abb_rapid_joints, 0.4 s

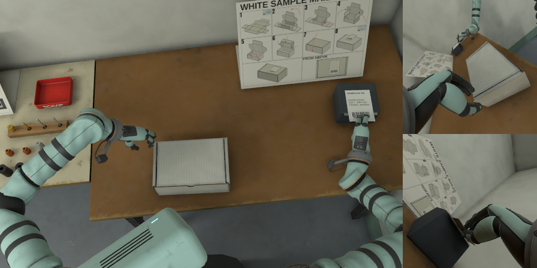R joints 33 73 -65 81 -41 -72 161, 569 -527 81, 82 -36 -44, 47 -3 88, 0, tips 13 34 104, 18 45 105, 3 43 105. L joints 60 57 -48 100 113 -73 -8, 500 137 141, 0 -1 -100, -26 97 -1, 26, tips 13 -20 104, 18 -58 105, 4 -59 105. Torso joints 246. Base. Camera 23 -119 1189, 43 7 -90, -3 -100 -9
T_ROB_R: MoveAbsJ [32.8,72.7,-65.4,81.1,-40.7,-71.8,161.3], vmax, fine, tool0;
T_ROB_R: g_MoveTo 0.0;
T_ROB_R: Set_thumb [13.3,34.5,103.9];
T_ROB_R: Set_index [18.0,44.7,105.1];
T_ROB_R: Set_middle [3.2,43.3,105.5];
T_ROB_L: MoveAbsJ [59.8,57.1,-47.6,100.4,113.2,-73.4,-7.9], vmax, fine, tool0;
T_ROB_L: g_MoveTo 25.9;
T_ROB_L: Set_thumb [12.8,-20.1,104.2];
T_ROB_L: Set_index [17.5,-58.5,105.1];
T_ROB_L: Set_middle [3.6,-58.7,105.3];
Set_torso [245.7];
Set_base [0.0,0.0,0.0];

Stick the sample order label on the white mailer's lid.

T_ROB_R: MoveAbsJ [29.8,77.6,-63.6,88.9,-38.1,-74.0,159.9], vmax, fine, tool0;
T_ROB_R: Set_thumb [14.0,46.0,99.9];
T_ROB_R: Set_index [17.2,37.3,102.0];
T_ROB_R: Set_middle [4.1,38.3,103.3];
T_ROB_L: g_MoveTo 25.8;
T_ROB_L: Set_thumb [12.3,-20.2,104.0];
T_ROB_L: Set_index [17.5,-58.7,105.2];
T_ROB_L: Set_middle [3.6,-58.8,105.3];
Set_base [-0.1,-0.2,0.0];
